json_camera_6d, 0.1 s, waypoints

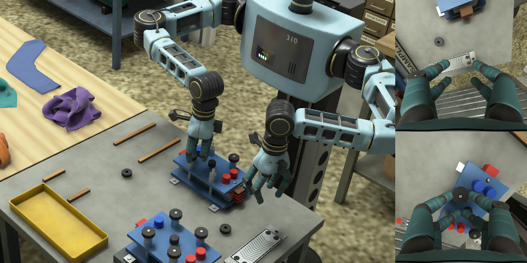R 2 65 1654, -9 81 58, 23 -55 81, 23, tips 19 -20 131, 19 19 131, -19 7 127, -19 -6 127. L 168 149 1508, -9 81 58, 86 -23 45, 39, tips 18 28 131, 19 -28 131, -19 -27 131, -19 27 131. Base. Camera 1125, 9 -81 -58
{"right": {"position": [0.002, 0.065, 1.654], "rotation": [-0.970, -0.204, 0.133, 0.226, -0.548, 0.805], "gripper": 0.023, "thumb": [0.019, -0.020, 0.131], "index": [0.019, 0.019, 0.131], "middle": [-0.019, 0.007, 0.127], "ring": [-0.019, -0.006, 0.127]}, "left": {"position": [0.168, 0.149, 1.508], "rotation": [-0.497, -0.542, 0.678, 0.863, -0.230, 0.450], "gripper": 0.039, "thumb": [0.018, 0.028, 0.131], "index": [0.019, -0.028, 0.131], "middle": [-0.019, -0.027, 0.131], "ring": [-0.019, 0.027, 0.131]}, "base": [0.000, 0.000, 0.000]}

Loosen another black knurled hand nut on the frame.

{"right": {"position": [0.000, 0.057, 1.665], "rotation": [-0.803, 0.288, -0.521, -0.589, -0.514, 0.624], "gripper": 0.008, "thumb": [0.018, -0.011, 0.128], "index": [0.019, 0.007, 0.127], "middle": [-0.019, 0.008, 0.127], "ring": [-0.019, -0.008, 0.127]}, "left": {"position": [0.167, 0.150, 1.508], "rotation": [-0.497, -0.542, 0.678, 0.863, -0.230, 0.450], "gripper": 0.039, "thumb": [0.018, 0.028, 0.131], "index": [0.019, -0.028, 0.131], "middle": [-0.019, -0.026, 0.131], "ring": [-0.019, 0.027, 0.131]}, "base": [0.000, -0.001, -0.001]}
